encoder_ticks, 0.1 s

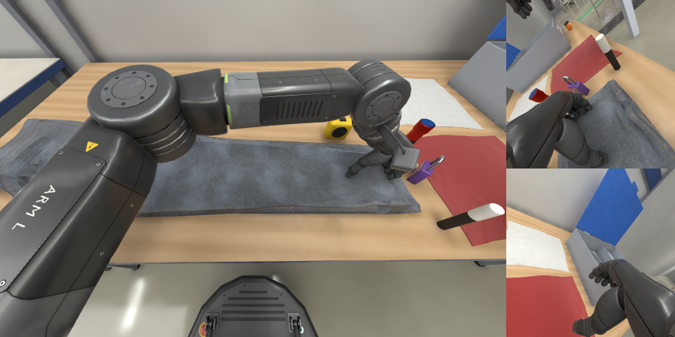R joints 135 97 -70 123 63 -103 49, 399 -528 203, 24 -20 -95, 73 -61 31, 78, tips 15 0 124, 21 93 126, 4 93 125, -13 93 122, -27 92 108. L joints 116 -12 -90 73 102 -53 -6, 439 -277 18, 0 -2 -100, 0 100 -2, 79, tips 14 0 124, 21 -93 125, 4 -93 125, -12 -93 122, -27 -91 108. Torso joints 102. Base. Head 0 38. Camera 228 -3 350, 56 0 -83, 0 -100 0
3589,3150,1251,3449,2765,878,2607,78,15,0,124,21,93,126,4,93,125,-13,93,122,-27,92,108,3370,1908,1026,2878,3209,1447,1982,79,14,0,124,21,-93,125,4,-93,125,-12,-93,122,-27,-91,108,102,0,0,2048,2049,2481

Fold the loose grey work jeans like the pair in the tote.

3589,3150,1251,3447,2765,878,2606,78,15,0,124,21,93,126,4,93,125,-13,94,122,-27,95,107,3366,1907,1023,2877,3207,1449,1982,78,15,0,124,21,-93,125,4,-93,125,-12,-94,122,-28,-94,107,101,0,0,2048,2050,2481
